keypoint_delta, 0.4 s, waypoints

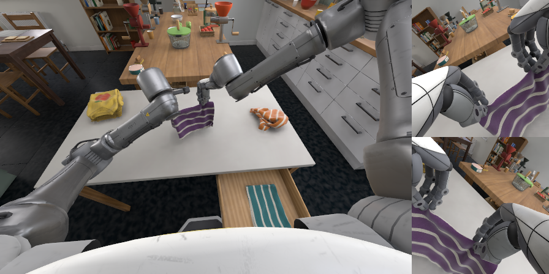R -13 425 523, -8 100 -3, -47 -2 88, 0, tips 18 47 132, 24 62 135, 7 61 134, -11 57 131. L -140 425 472, 9 100 4, 25 2 -97, 0, tips 18 -48 132, 25 -62 135, 7 -60 134, -11 -57 132. Base. Camera 1414, 0 80 60, 100 0 0

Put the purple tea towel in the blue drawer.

R501494498502501495498501503t501514494i498489496m500496498r500501500 L501494500498501499498501499t501487495i498512496m499503499r500501500 B500500500
